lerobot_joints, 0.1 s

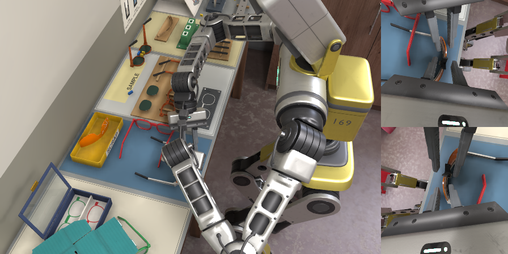R joints 71 18 -86 103 -90 63 -32, 332 97 39, -21 52 -83, 93 37 0, 22. L joints 27 53 -30 127 -94 88 -42, 328 148 50, -5 -52 -86, -99 10 0, 34. Torso joints 342. Base. Camera 202 827 1040, 11 -63 -77, -98 -18 1
{"right_j1.pos": 71.3, "right_j2.pos": 18.1, "right_j3.pos": -85.5, "right_j4.pos": 102.9, "right_j5.pos": -90.5, "right_j6.pos": 62.7, "right_j7.pos": -31.8, "right_grip.pos": 20, "left_j1.pos": 26.6, "left_j2.pos": 52.7, "left_j3.pos": -29.9, "left_j4.pos": 126.9, "left_j5.pos": -94.5, "left_j6.pos": 87.8, "left_j7.pos": -42.0, "left_grip.pos": 31, "t1.pos": 342.4, "forward.pos": 0.0, "left.pos": 0.0, "turn_left.pos": 0.0}

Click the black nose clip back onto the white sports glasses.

{"right_j1.pos": 73.6, "right_j2.pos": 18.5, "right_j3.pos": -83.7, "right_j4.pos": 104.5, "right_j5.pos": -88.5, "right_j6.pos": 64.6, "right_j7.pos": -30.2, "right_grip.pos": 20, "left_j1.pos": 29.4, "left_j2.pos": 52.8, "left_j3.pos": -27.1, "left_j4.pos": 128.1, "left_j5.pos": -90.8, "left_j6.pos": 91.3, "left_j7.pos": -39.5, "left_grip.pos": 31, "t1.pos": 341.6, "forward.pos": 0.1, "left.pos": 0.0, "turn_left.pos": 0.0}
